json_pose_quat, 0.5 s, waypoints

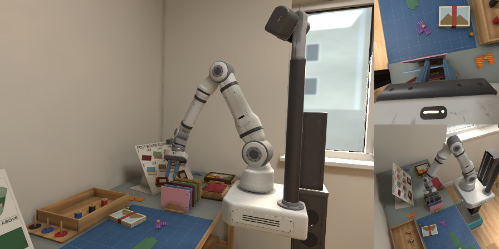R 460 37 960, 4 47 -88, 100 -10 0, 31. Camera -40 1089 1277, 37 -93 -6, -93 -37 3
{"arm": {"position": [0.460, 0.037, 0.960], "rotation": [0.164, -0.719, -0.651, -0.179], "gripper": 0.031}}

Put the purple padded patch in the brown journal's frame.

{"arm": {"position": [0.439, 0.180, 0.919], "rotation": [0.212, -0.565, -0.783, -0.150]}}
